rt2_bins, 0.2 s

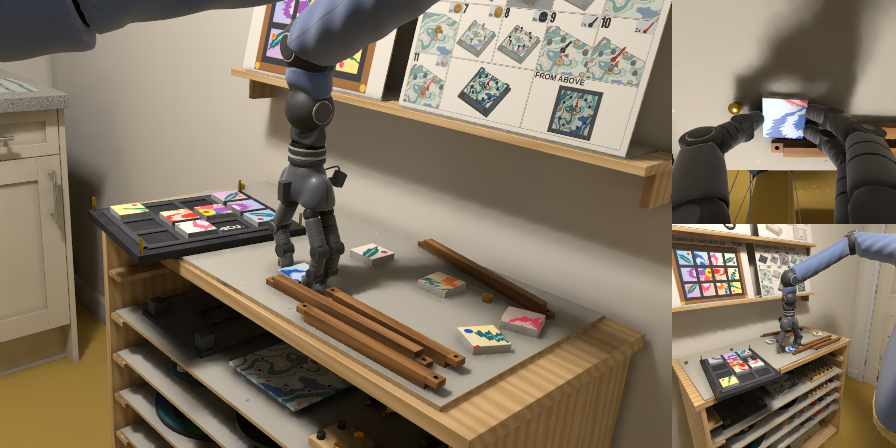R 657 -276 33, 0 0 -100, -29 -96 0, 53, tips 0 -38 177, 15 37 178, -15 37 178. Base. Camera -245 -902 493, 80 50 -33, 55 -83 7

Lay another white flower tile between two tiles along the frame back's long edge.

0 129 129 138 128 128 124 190 128 128 128 128 128 128 128 128 128 128 128 128
